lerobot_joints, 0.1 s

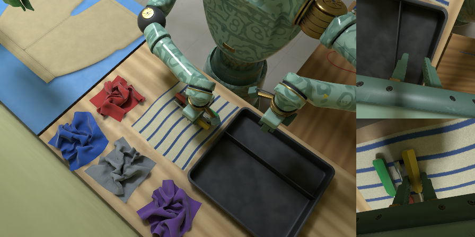R joints 90 -6 -87 72 111 -108 23, 493 101 24, -1 2 -100, 100 -2 -1, 23. L joints 116 71 -94 127 136 -116 4, 415 308 150, -1 1 -100, -100 1 1, 30. Torso joints 214. Base. Camera 856 305 933, -32 -26 -91, -65 76 1
{"right_j1.pos": 90.2, "right_j2.pos": -6.2, "right_j3.pos": -87.0, "right_j4.pos": 71.7, "right_j5.pos": 111.0, "right_j6.pos": -107.8, "right_j7.pos": 23.3, "right_grip.pos": 21, "left_j1.pos": 115.8, "left_j2.pos": 71.5, "left_j3.pos": -93.8, "left_j4.pos": 127.2, "left_j5.pos": 136.0, "left_j6.pos": -115.6, "left_j7.pos": 4.0, "left_grip.pos": 27, "t1.pos": 214.4, "forward.pos": 0.0, "left.pos": 0.0, "turn_left.pos": 0.0}

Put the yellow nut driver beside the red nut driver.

{"right_j1.pos": 89.6, "right_j2.pos": -6.2, "right_j3.pos": -87.2, "right_j4.pos": 71.7, "right_j5.pos": 110.0, "right_j6.pos": -107.2, "right_j7.pos": 23.0, "right_grip.pos": 6, "left_j1.pos": 115.8, "left_j2.pos": 71.5, "left_j3.pos": -93.8, "left_j4.pos": 127.2, "left_j5.pos": 136.0, "left_j6.pos": -115.5, "left_j7.pos": 3.9, "left_grip.pos": 27, "t1.pos": 214.4, "forward.pos": 0.1, "left.pos": 0.0, "turn_left.pos": 0.0}
